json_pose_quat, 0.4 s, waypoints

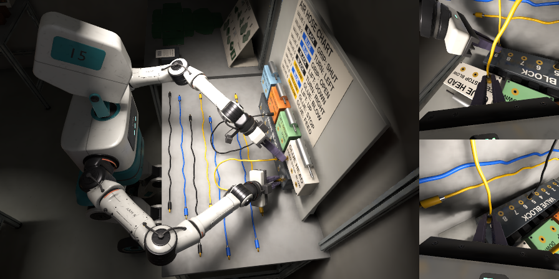R 691 -201 68, 69 44 -58, 2 79 62, 13. L 691 -166 198, 70 -38 -61, -1 84 -54, 13. Base. Camera 374 -655 1037, 6 58 -82, 100 -10 0
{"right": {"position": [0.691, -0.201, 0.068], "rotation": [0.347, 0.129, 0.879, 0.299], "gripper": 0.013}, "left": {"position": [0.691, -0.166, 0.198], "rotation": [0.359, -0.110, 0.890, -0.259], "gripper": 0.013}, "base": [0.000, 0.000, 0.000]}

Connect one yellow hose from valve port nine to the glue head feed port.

{"right": {"position": [0.713, -0.205, 0.071], "rotation": [0.355, 0.132, 0.876, 0.298], "gripper": 0.000}, "left": {"position": [0.714, -0.164, 0.202], "rotation": [0.366, -0.109, 0.887, -0.261], "gripper": 0.000}}
